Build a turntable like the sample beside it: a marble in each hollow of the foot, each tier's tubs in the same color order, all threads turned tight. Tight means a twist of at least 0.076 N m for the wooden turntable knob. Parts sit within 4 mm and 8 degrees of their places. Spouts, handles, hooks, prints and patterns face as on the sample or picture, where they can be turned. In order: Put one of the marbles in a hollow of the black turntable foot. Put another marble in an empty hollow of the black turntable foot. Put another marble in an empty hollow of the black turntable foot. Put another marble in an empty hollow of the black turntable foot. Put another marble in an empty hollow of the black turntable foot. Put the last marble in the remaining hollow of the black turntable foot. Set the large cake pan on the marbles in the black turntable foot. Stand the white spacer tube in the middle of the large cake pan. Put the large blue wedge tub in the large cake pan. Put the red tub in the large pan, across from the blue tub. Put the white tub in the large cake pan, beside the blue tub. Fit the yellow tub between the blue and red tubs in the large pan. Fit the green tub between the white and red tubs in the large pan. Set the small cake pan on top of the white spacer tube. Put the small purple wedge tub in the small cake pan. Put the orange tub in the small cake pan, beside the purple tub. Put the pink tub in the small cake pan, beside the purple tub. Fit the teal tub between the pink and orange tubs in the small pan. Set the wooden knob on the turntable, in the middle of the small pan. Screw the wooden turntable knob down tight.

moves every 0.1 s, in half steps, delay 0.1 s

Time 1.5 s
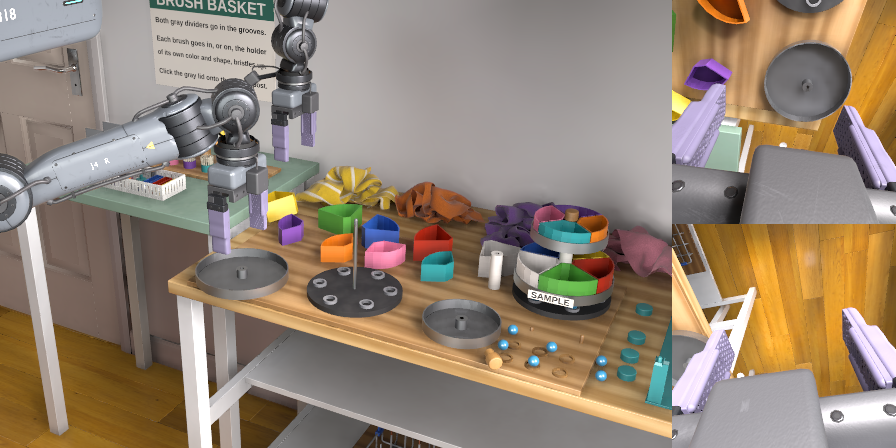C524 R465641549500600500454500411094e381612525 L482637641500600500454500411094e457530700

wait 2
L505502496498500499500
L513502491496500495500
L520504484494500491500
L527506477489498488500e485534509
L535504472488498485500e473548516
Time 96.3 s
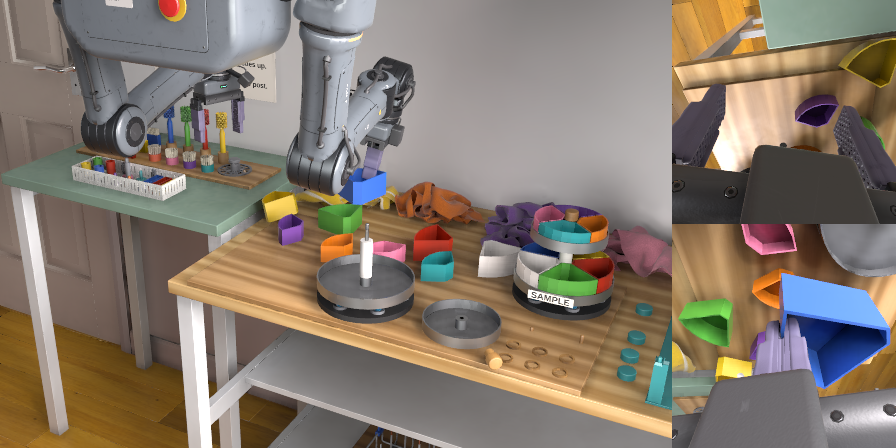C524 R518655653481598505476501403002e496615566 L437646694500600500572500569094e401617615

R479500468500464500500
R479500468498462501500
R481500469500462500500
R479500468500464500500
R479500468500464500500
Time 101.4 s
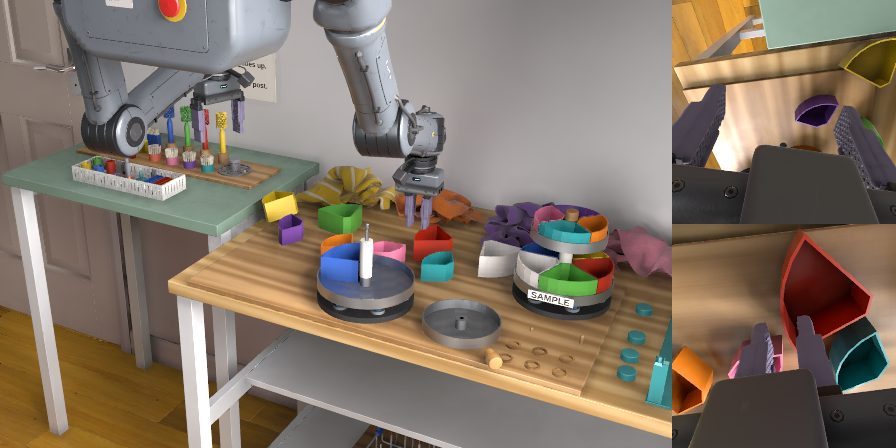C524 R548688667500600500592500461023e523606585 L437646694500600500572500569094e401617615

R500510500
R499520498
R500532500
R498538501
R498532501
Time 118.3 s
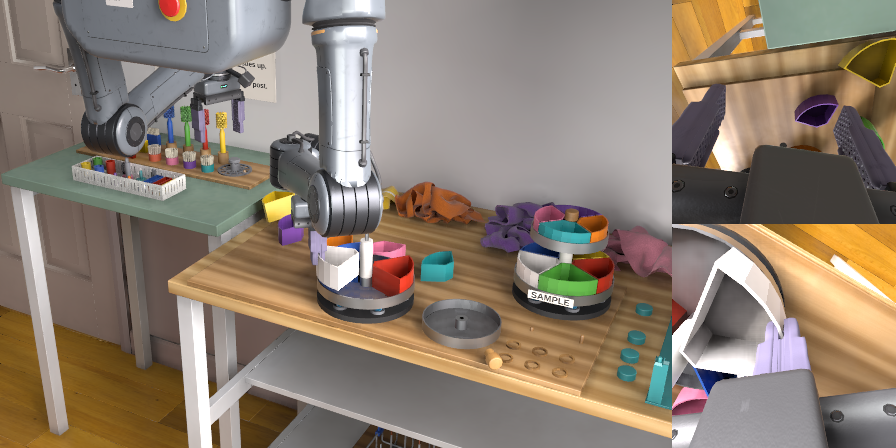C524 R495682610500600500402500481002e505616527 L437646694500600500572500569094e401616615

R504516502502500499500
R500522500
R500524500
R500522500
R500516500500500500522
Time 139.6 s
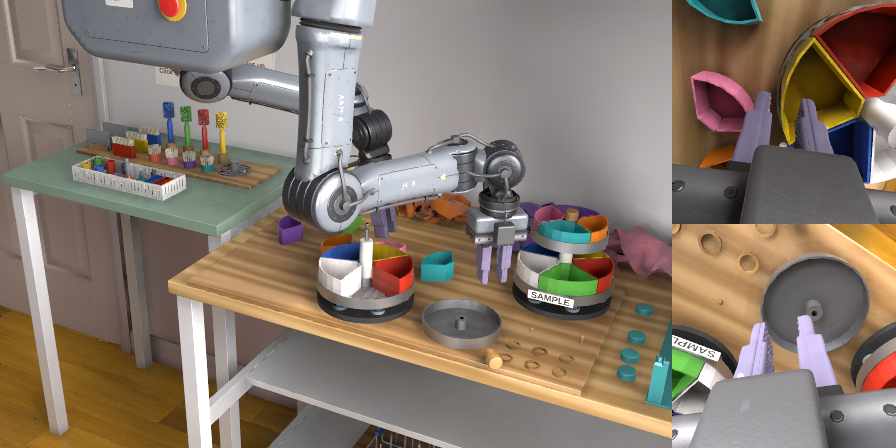C524 R573674579500600500402500481024e498617536 L529678635518598491448501414024e441595637

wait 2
B500499500
B503493500
B508481500
B514467500
B519456500
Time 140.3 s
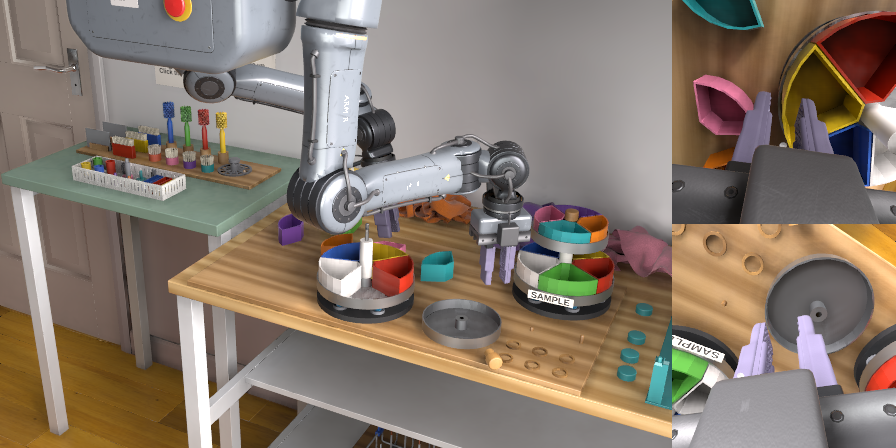C524 R576675579500600500402500481024e502617536 L532678635517598491448501414024e445595637

B521450500
B522447500
B521449500
B519455500
B515464500
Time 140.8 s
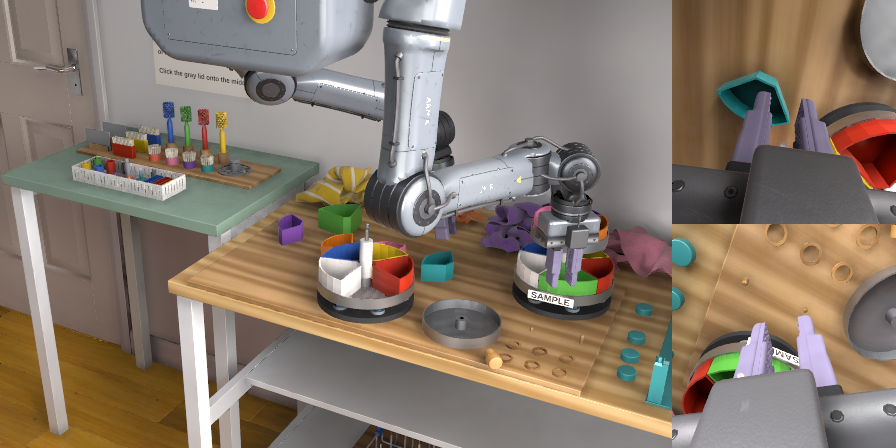C524 R606674576500600500402500481024e531617533 L562677632518598490448501414024e474595634

B511476500
B505489500
hold
hold
hold
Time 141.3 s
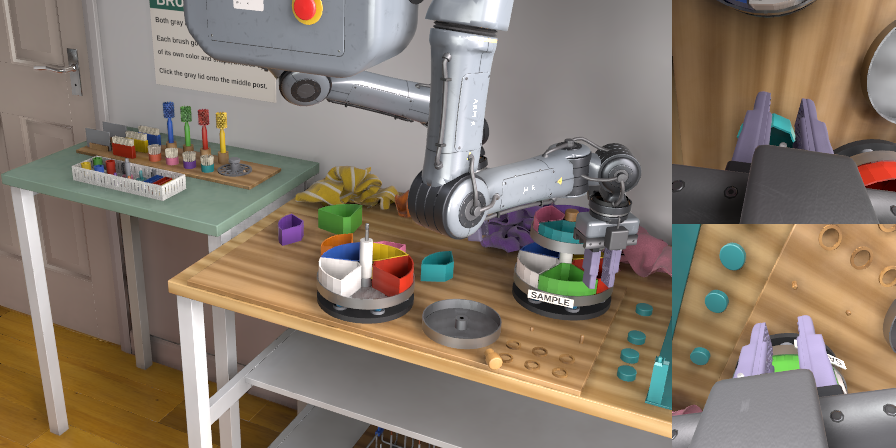C524 R619674575500600500402500481024e544617532 L575677631517598490448501414024e487595633

hold
hold
hold
L489502512500496500500
L474504529501492502500
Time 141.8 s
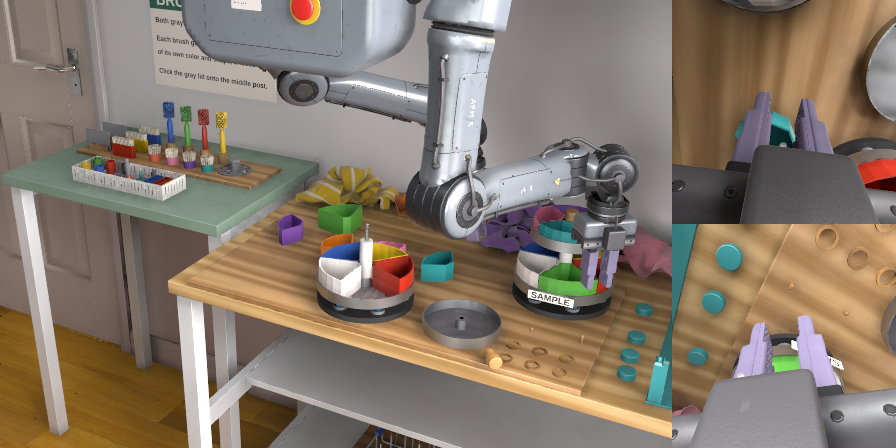C524 R618674575500600500402500481024e543617532 L574677631517598490449501414024e486595633

L453508550501486504500
L440510569502480506500
L430510579502476506500
L429510581501476504500
L428512579502476506500
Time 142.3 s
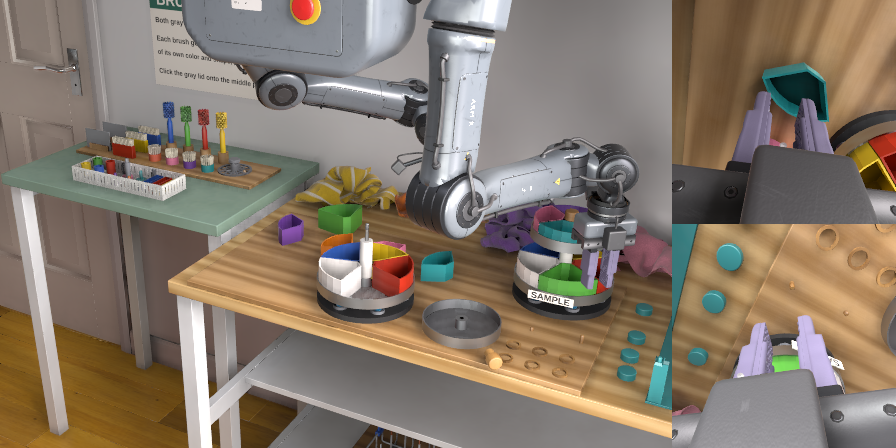C524 R618674575500600500402500481024e543617532 L557680650514599495466500406024e472599641

L428512579502476506500
L428510579502478506500
L428510579501478507500
L430510579501476507500
L429512581501476504500
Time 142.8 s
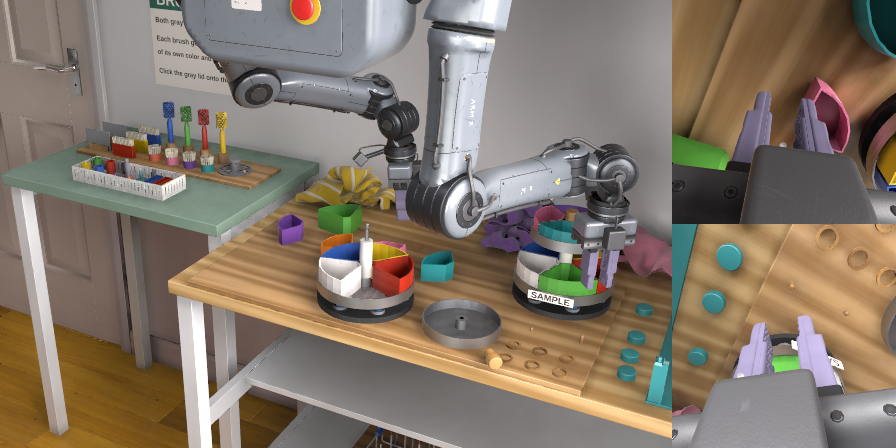C524 R618674575500600501402500481024e543617532 L539683670509600499486500401024e462600646

L428512579499476506500
L426510577501476507500
L429510578501478507500
L428512579499478506500
L429510578499476506500
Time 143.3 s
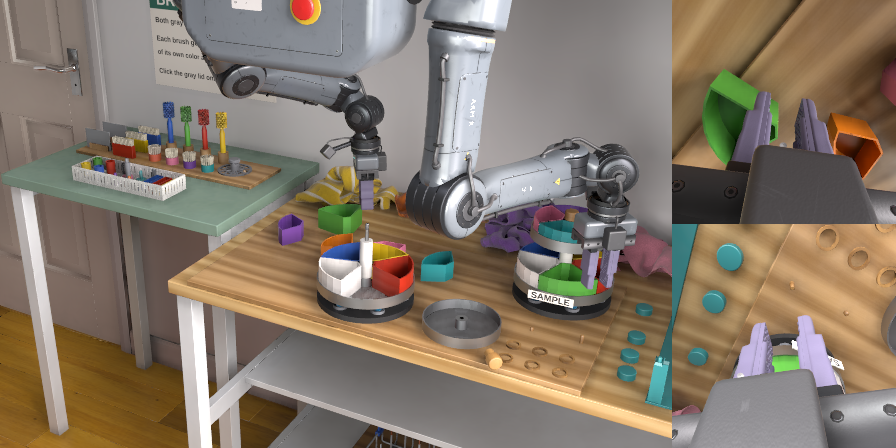C524 R618674575500600500402500481024e543617532 L518686692504600500509500400024e454597653

L434508571499478506500
L450506553501484504500
L469504535500490503500
L487502516
L497500505
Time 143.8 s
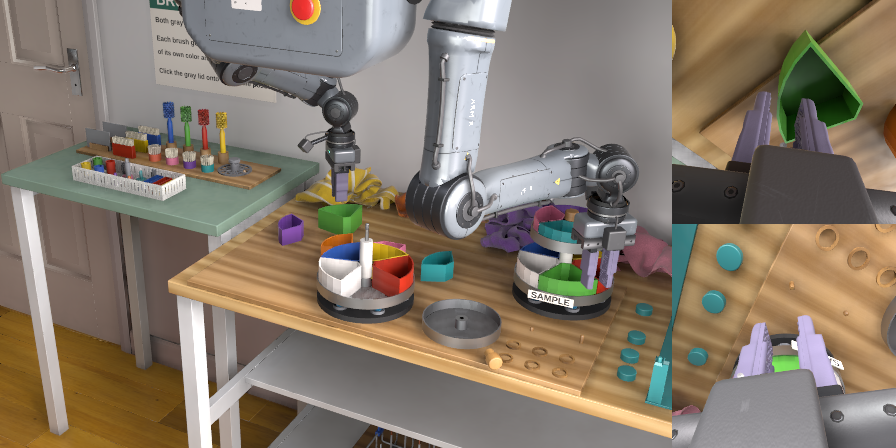C524 R618674575500600500402500481024e543617532 L505687708500600500524500403024e452592659

hold
hold
L500510500
L500520500
L502532499500498500500
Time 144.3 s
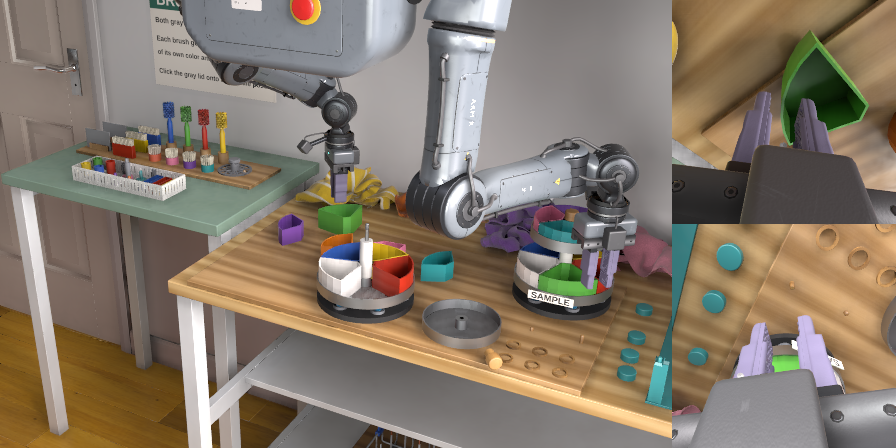C524 R618674575500600500402500481024e543617532 L504690707500600500524500403024e453592659

L502540499
L500532500
L498520501503500500500
hold
L499504498
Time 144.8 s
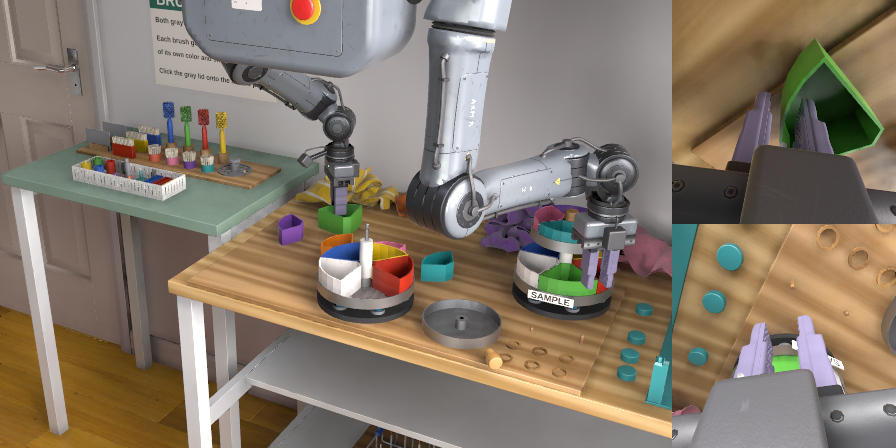C524 R618674575500600500402500481024e543617532 L504697707500600501525501403024e457592658

hold
L500500500500500500477
hold
hold
hold
hold
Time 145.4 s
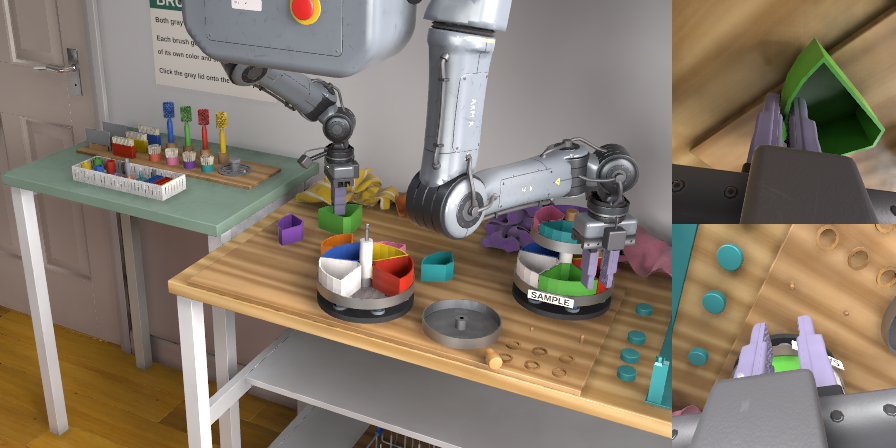C524 R618674575500600500402500481024e543617532 L504697707500600501525501403003e457592658

hold
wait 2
L500484500
L502462499500502500500
L505436493500506500500
L509420482498512501500
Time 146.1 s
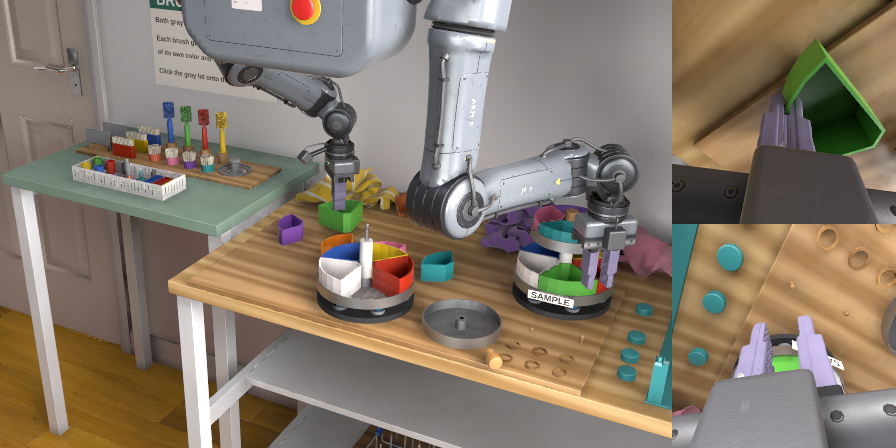C524 R618674575500600500402500481024e543617532 L505693707500600501524501403002e454593658

L515434470498522501500
L520458458497530500500
L524480447497534500500
L527490447500538500500
L527494447500538500500
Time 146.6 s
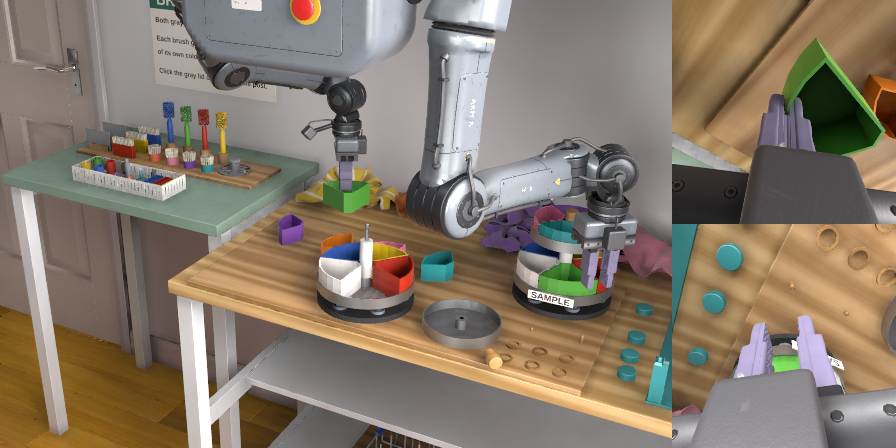C524 R618674575500600500402500481024e543617532 L510678696500600500498500400002e448595656

L527496447500538500500
L527496447500538500500
L529496446500538500500
L527496447498538501500
L527496447497536500500
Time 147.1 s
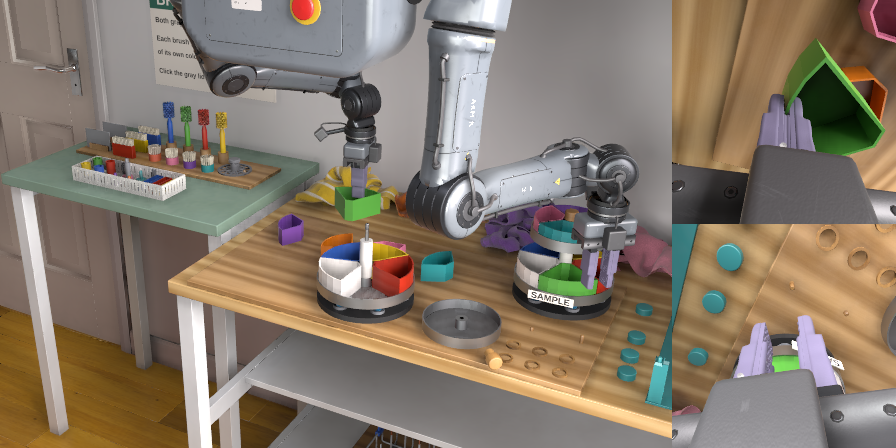C524 R618674575500600500402500481024e543617532 L517677683500600501465501406002e449597654

L527494447499536498500
L526494446500538500500
L527494447500538500500e515492506
L528496449500538500500e518482519
L527496450500538500500e520478522
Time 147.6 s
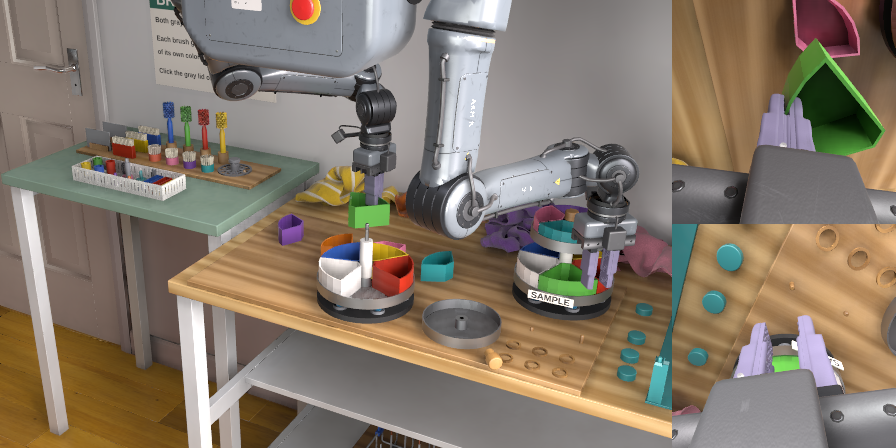C524 R618674575500600500402500481024e543617532 L524676668500600501434501425002e453598652

L526494446498536501500e524476520
L526494446498536501500e527476517
L525494449500538500500e531474516
L527494447499538498500e534472516
L527496447498538501500e540470514
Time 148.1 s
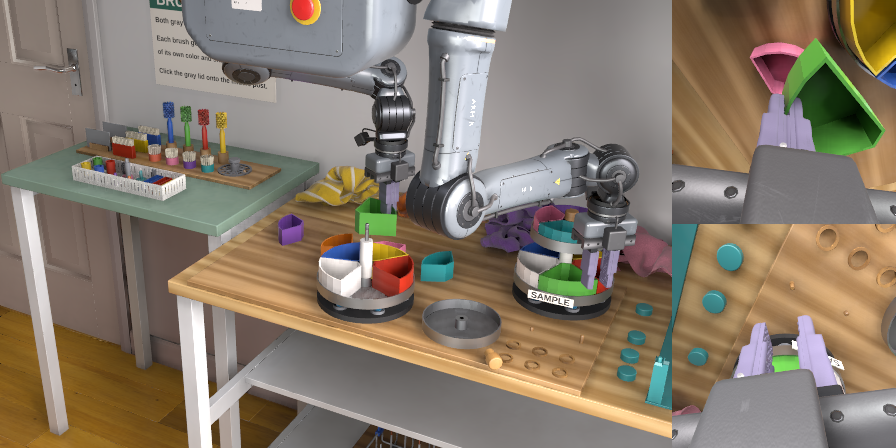C524 R618674575500600500402500481024e543617532 L531674653500600501412501453002e460591658

L527496447498536501500e544470510
L525494451500534500500e542470507
L515496470500522500500e527480504
hold
hold
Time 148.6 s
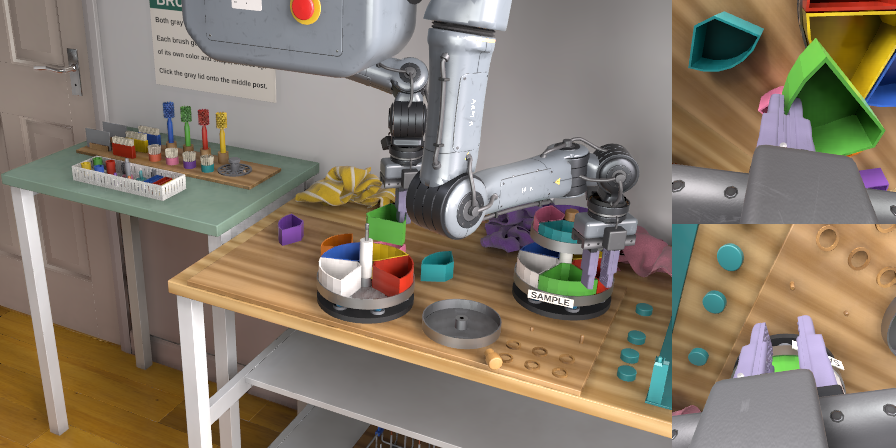C524 R618674575500600500402500481024e543617532 L538673641500600500401500483002e470584660

hold
L512498477500516500500e521486501
L522496454500532500500e540478496
L526494446500538500500
L521494447500538500500e541484487
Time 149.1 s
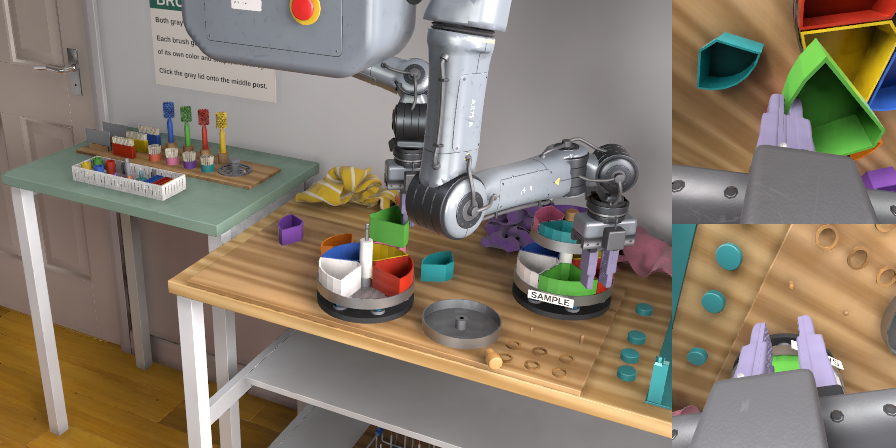C524 R618674575500600500402500481024e543617532 L540673636500600500400500495002e475581660

L520494448500538500500e544478488
L520494445500538500500e539484484
L517494445500536500500e536492478
L513496446500536500500
L510494446500538500500
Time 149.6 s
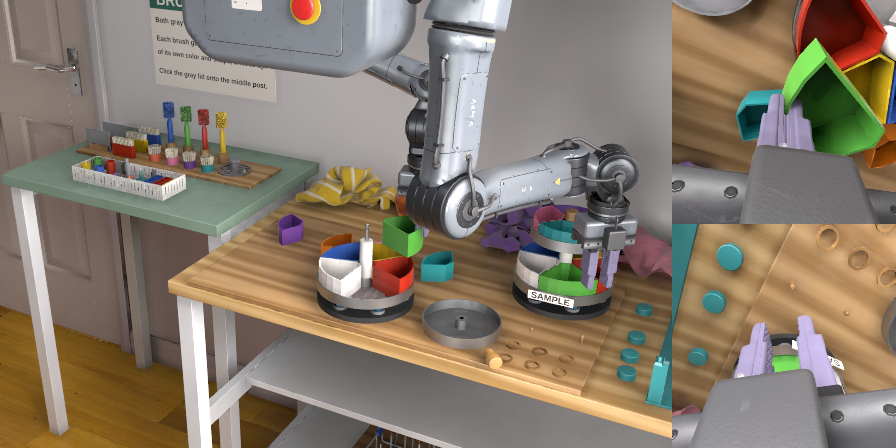C524 R618674575500600500402500481024e543617532 L546671619500600500406500535002e488577654

L504494445500538500500
L496494444500538500500
L489496445498538501500
L482496445498538501500
L477494449500536500500
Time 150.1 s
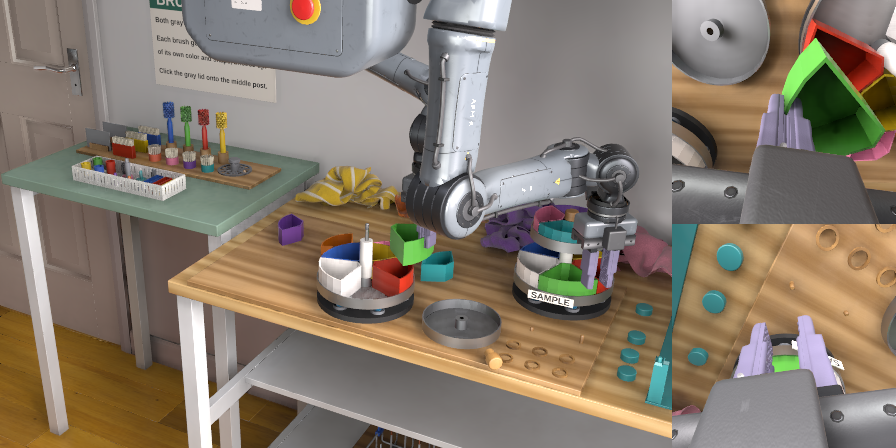C524 R618674575500600500402500481024e543617532 L545670604500600500425500566002e493577649

L470494453500536500500
L465496456500538500500
L460496460500538500500
L457494463500538500500
L453494471498538501500
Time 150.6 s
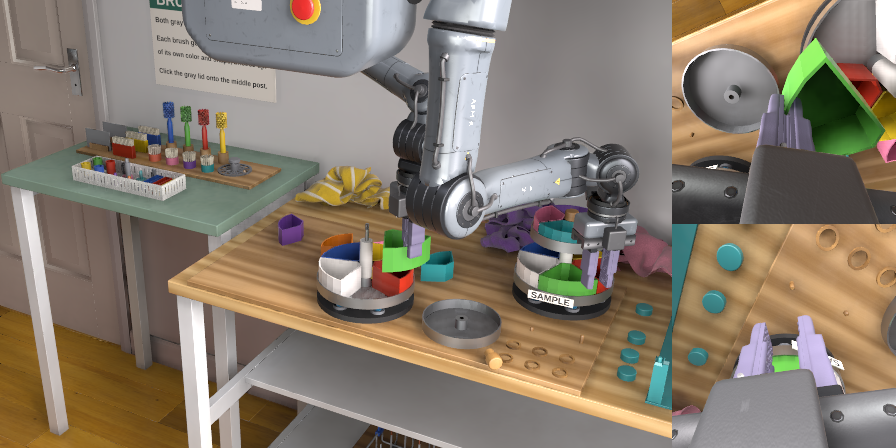C524 R618674575500600500402500481024e543617532 L536669591501600500454500589002e495577647

L451496478498536501500
L451500491500534500500
L452510501500532500500
L463538505500524500500
L475562504500516500500e475532497
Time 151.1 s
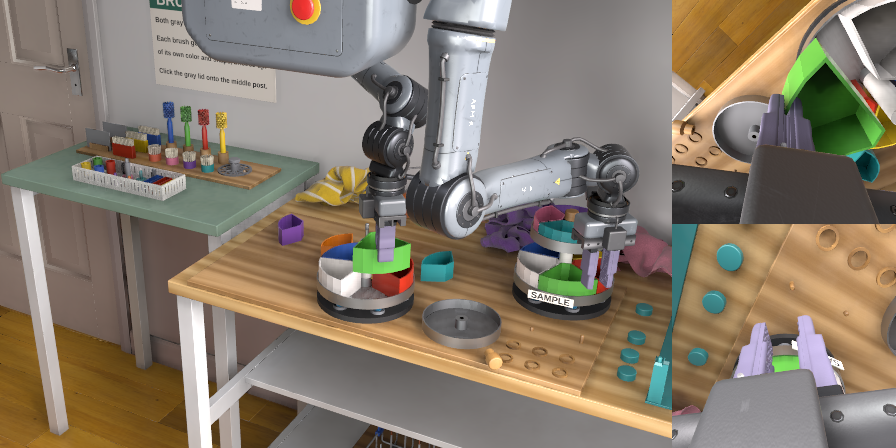C524 R618674575500600500402500481024e543617532 L523670588500600499486501599002e491578650

L488560502500508500500e478532492
L496544501
L501522502500500500500
hold
hold
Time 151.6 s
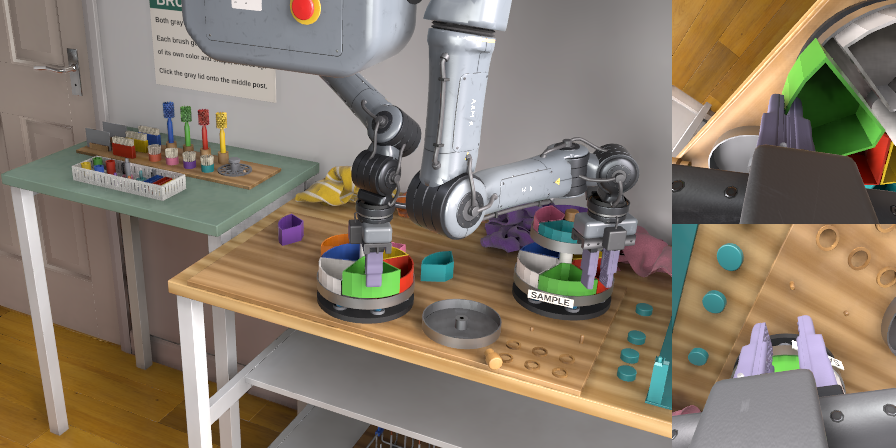C524 R618674575500600500402500481024e543617532 L520682588500600500491500600002e488583648

hold
hold
L499498508
L500498516502502499500
L499502518
L498504517
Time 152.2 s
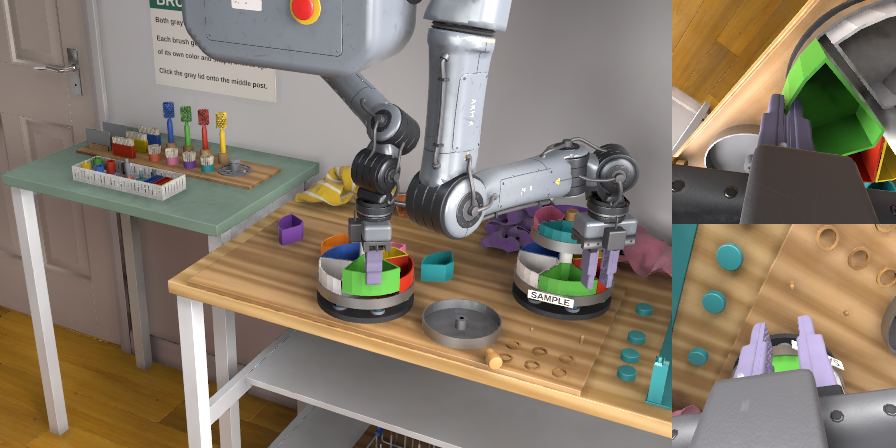C524 R618674575500600500402500481024e543617532 L520682591500600500492500600002e487582650

L499510511
L500516503
L500522497
L502524499
L500522500
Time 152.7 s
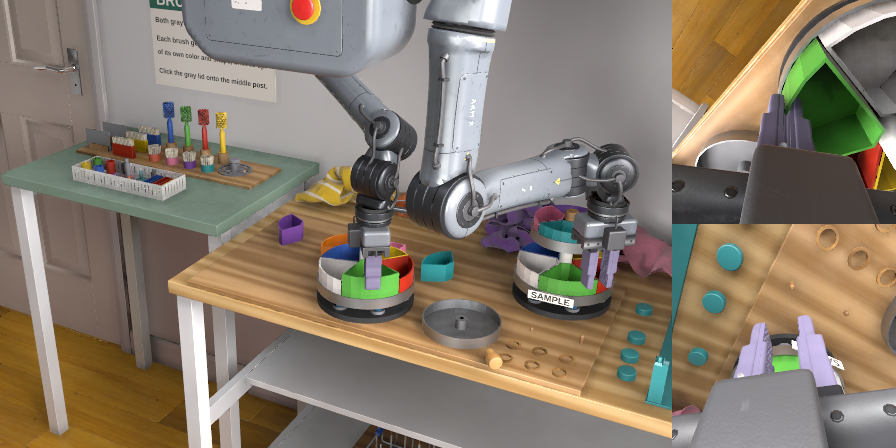C524 R618674575500600500402500481024e543617532 L520686592500600500492500600002e486583650

L500516500500500500522
L500508500
hold
hold
hold
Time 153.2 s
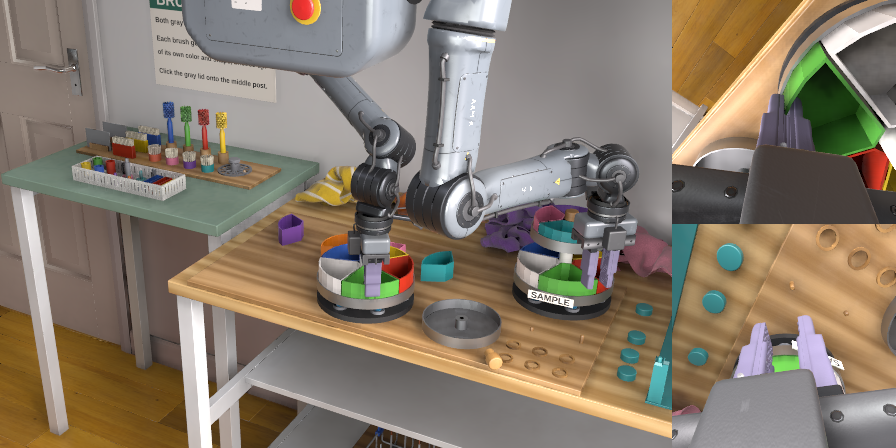C524 R618674575500600500402500481024e543617532 L520689592500600500492500600005e486584649

hold
hold
hold
R498482501 L500486500
R498464504500498500500 L500472500500498500500
R498444514500490500500 L507460502500494500500
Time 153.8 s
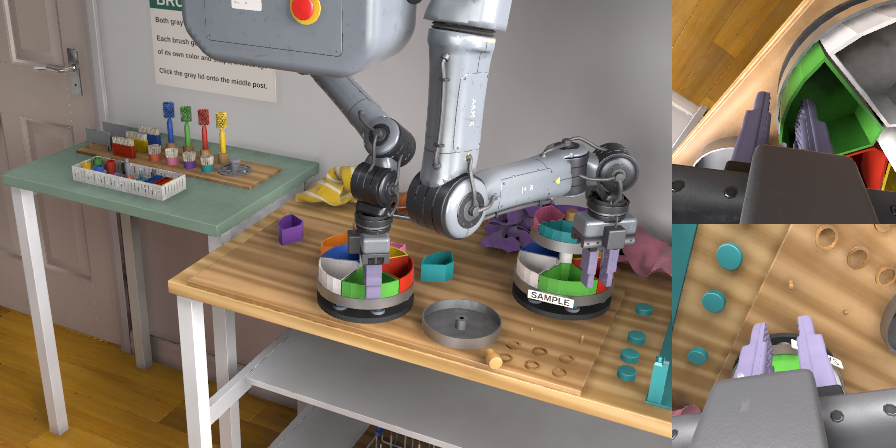C524 R618672576500600500402500481024e545616529 L520687592500600500492500600024e486583650

R495434529500480500500 L515458506500490500500
R491448543500472500500 L529472507500482500500
R489468553501466502500 L536488510500474500500
R488480558501464502500 L540498511500468500500
R488482558500462500500 L546500512500466500500
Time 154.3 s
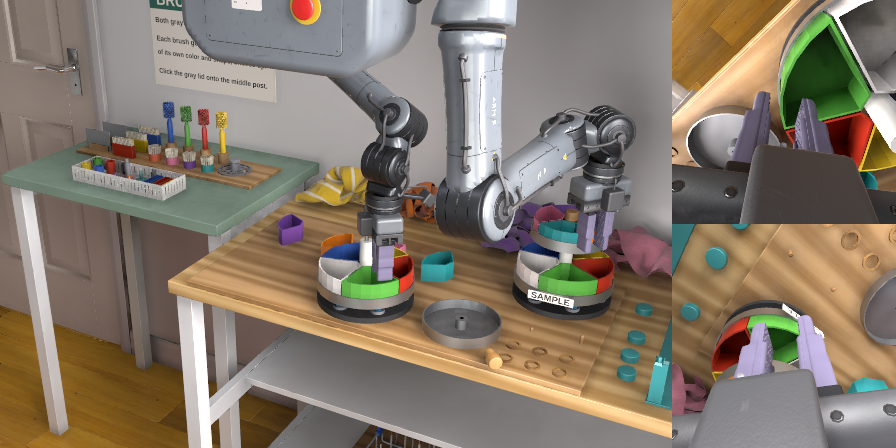C524 R616659585500600501408500461024e553616525 L525680594501600500478500597024e487581651

R488484558500462500500 L547500511500466500500
R488484558500462500500 L546500512500466500500
R488484558500462500500 L546500512500466500500
R490484557500464500500 L546502512500466500500
R488484556501464502500 L544508510500468500500
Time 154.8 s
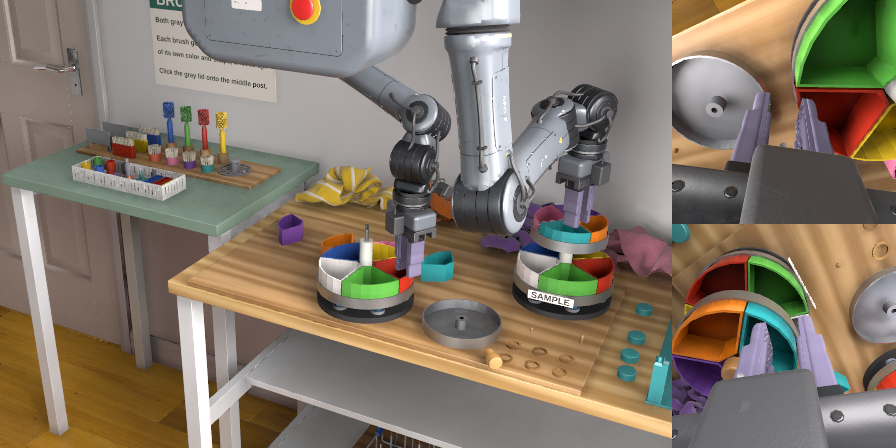C524 R613655601500600500428500430024e560616532 L538680597500600500447500585024e491582646

R487484557501462502500 L542518510500470500500
R486484560500462500500 L532540508500476500500
R488482558500464500500 L522558505500484500500
R488484556500464500500 L511552504500492500500
R488484556500462500500 L504536502502496499500
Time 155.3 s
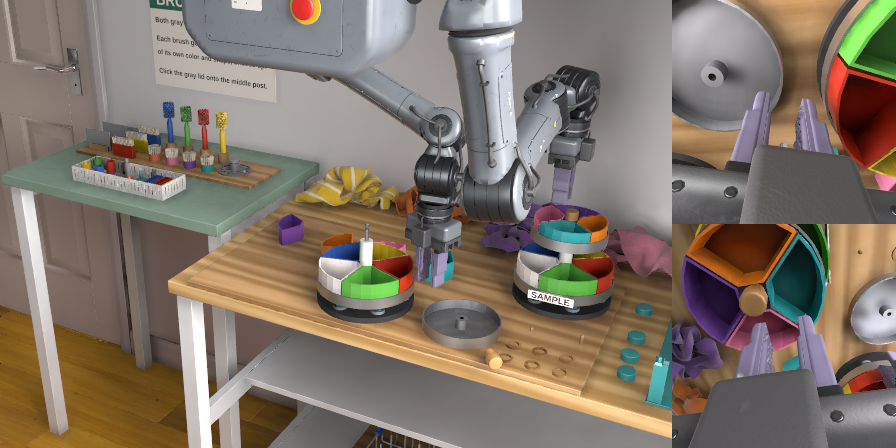C524 R609650617500600500458500409024e564616543 L548688600500600500428500569024e494586638

R487484557500462500500 L501518502
R489484553500466500500 L500506500
R491488540501474502500
R496492527501484502500
R499496511500492500500
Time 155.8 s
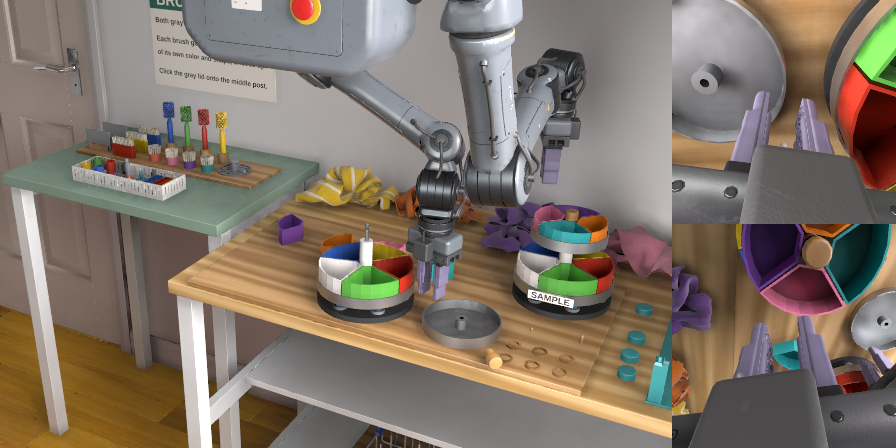C524 R606646631500600500489500401024e566615555 L549693600500600501426500568024e494587635

hold
hold
hold
hold
L500510500
L500520500
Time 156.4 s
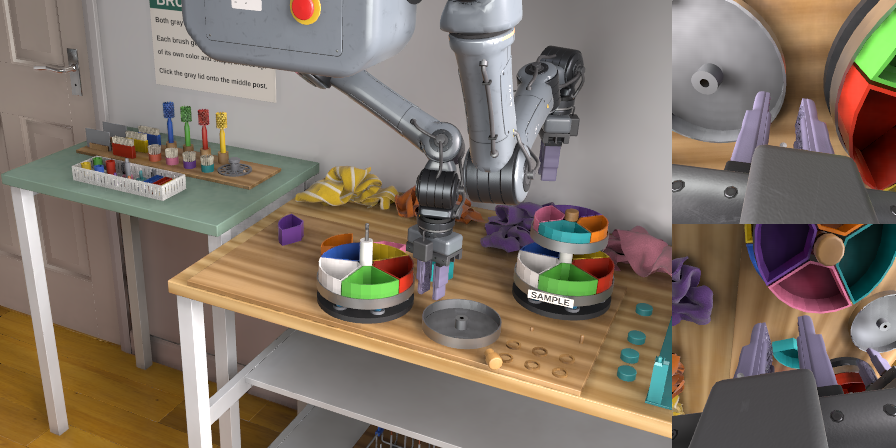C524 R606645633500600500493500400024e566614556 L549693600500600500426500568024e494587635

L500532500497500500500
L500542500e490524475
L499536498
L499522498
L501510502
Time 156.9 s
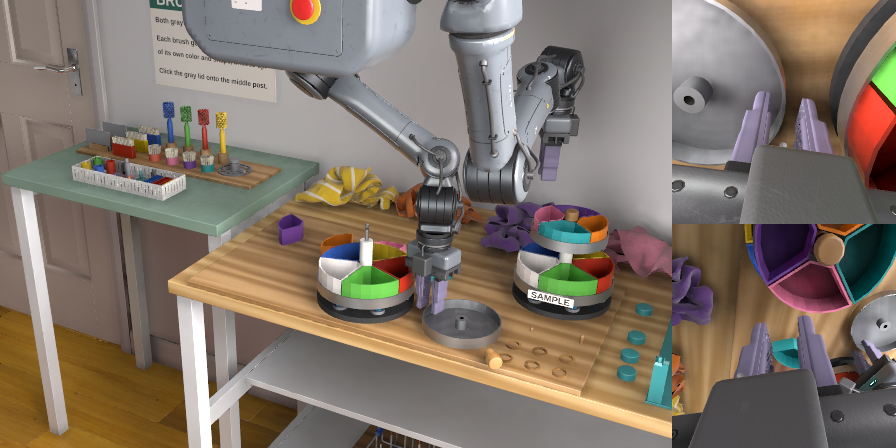C524 R606645633500600500493500400024e566614556 L549702600500600499426500568024e493592629

hold
hold
L500500500500500500476
hold
hold
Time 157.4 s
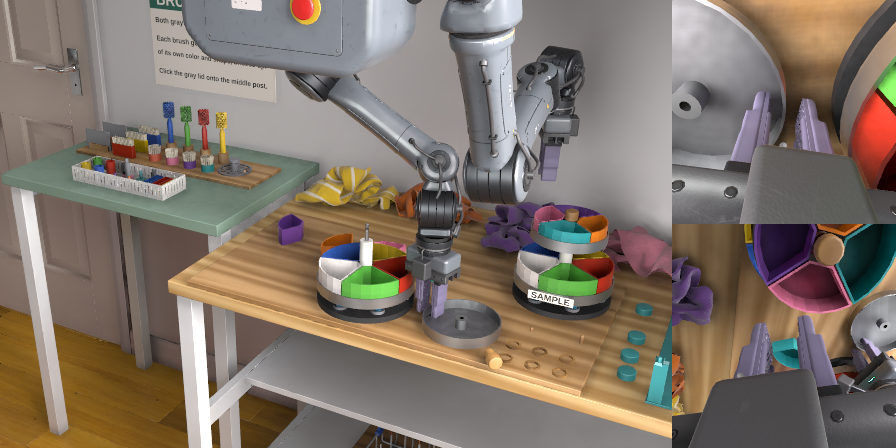C524 R606645633500600500493500400024e566614556 L549703600500600499426501568024e493592629

hold
hold
hold
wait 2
L500484500
L500466500
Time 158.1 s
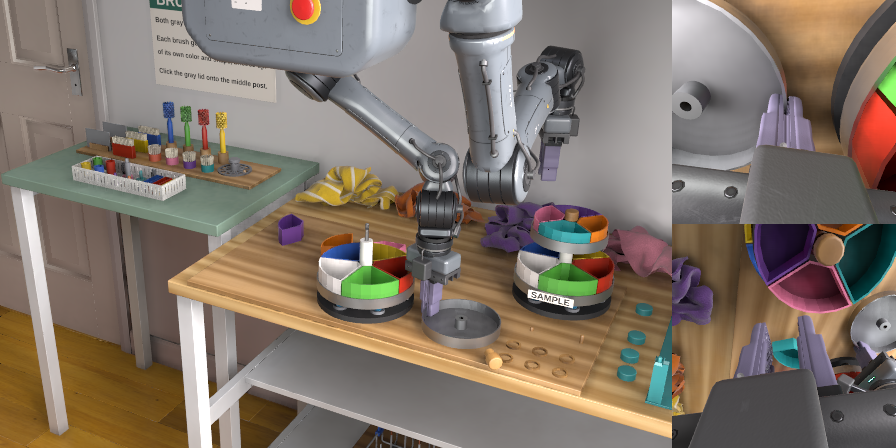C524 R606645633500600500493500400024e566614556 L549703600500600500426500568003e493591630

R498500501 L495440504
L485418507500498500500
L471410515500494500500
L458414521498492501500
L446422528498492501500e463472569
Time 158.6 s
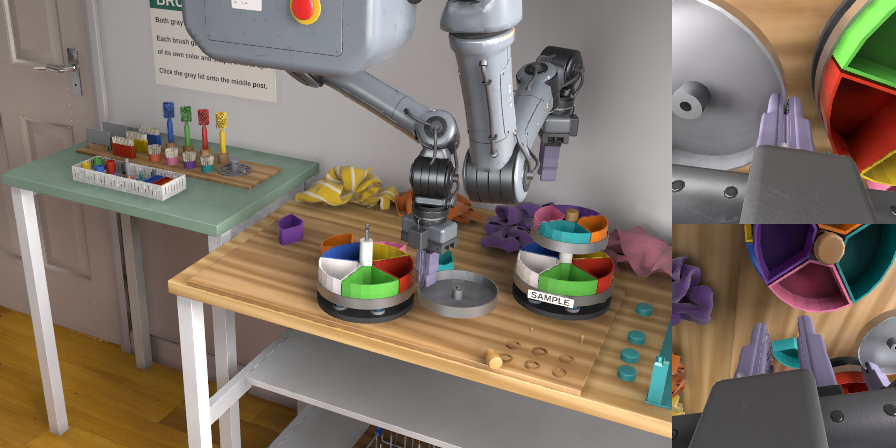C524 R606645633500600500493500400024e566614556 L545685602501600500425501566003e489588642

L437430533500490500500e471450575
L431436535500488500500e479430579
L428438535498488501500e482418573
L427438533500490503500e483410568
L428438535500490503500e477412560
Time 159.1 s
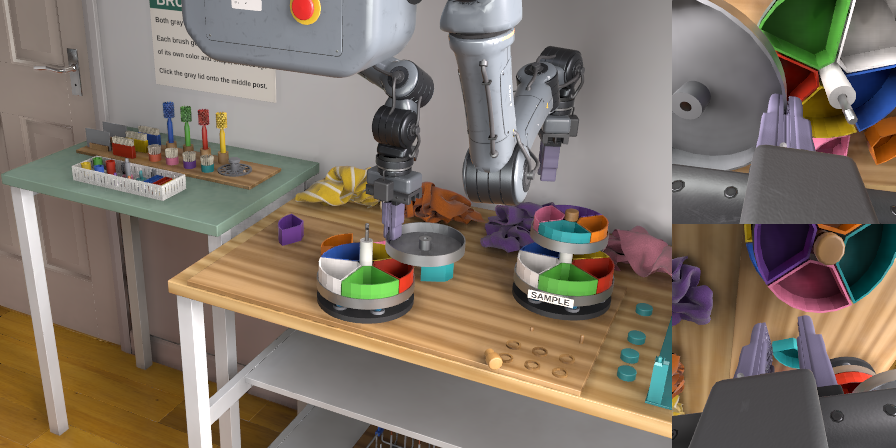C524 R606645633500600500493500400024e566614556 L526664611501600500418501558003e480567666

L428438535498488501500e467414555
L428440535498488501500e455426549
L431458532498488501500e443454538
L442482526498490501500
L459520520500494500500
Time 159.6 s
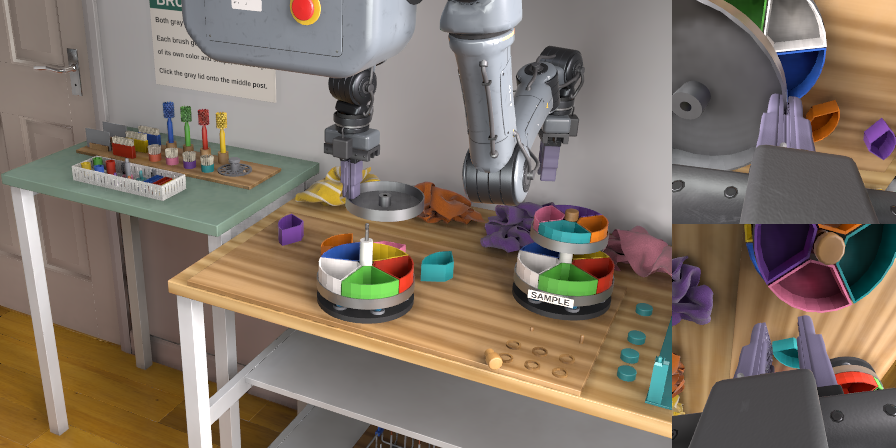C524 R606645633500600500493500400024e566615556 L508650620500600500413500549003e470552676

L476550512500496500500e460542501
L488552504
L496538501
L501518502
hold
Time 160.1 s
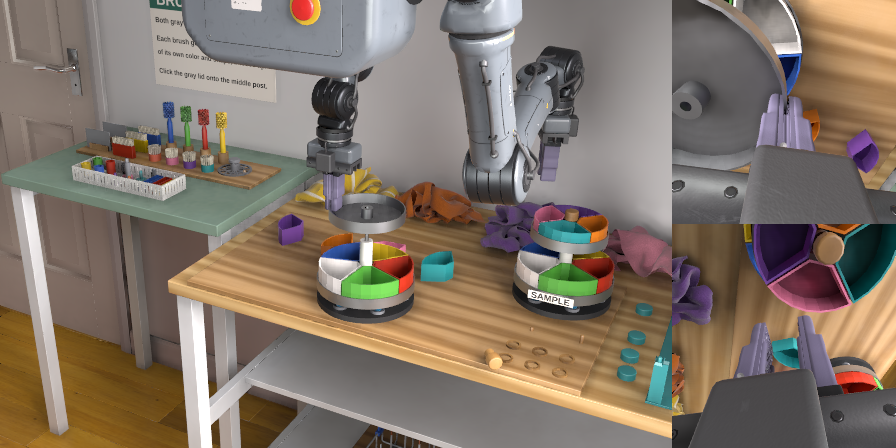C524 R606645633500600500493500400024e566615556 L502659623500600500411500546003e462559677

L500500500
hold
hold
L501504502499500498500
L501508502
L501510502
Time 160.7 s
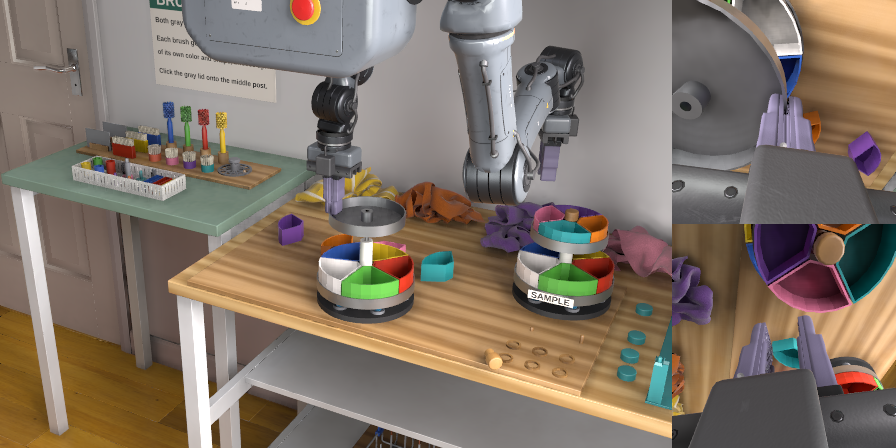C524 R606645633500600500493500400024e566615556 L502661623500600499411500546003e461560677

L500508500
L502508499
L500508500
hold
hold
